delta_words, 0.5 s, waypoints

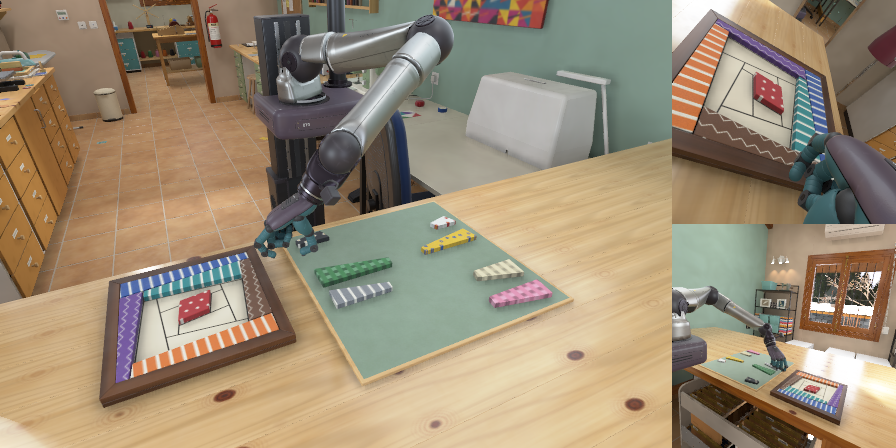R -110 475 666, 1 100 -4, -99 1 -10, 29, tips 16 16 107, 16 78 107, 6 43 74, -10 40 66, -21 39 59. Base. Camera 536, -2 51 86, 100 3 0

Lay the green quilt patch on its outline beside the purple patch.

R right 74 down 3 away 8 tipaway 2 cw 48 close 1t500501500i500500500m500500500r500500500l499500498 B500500500
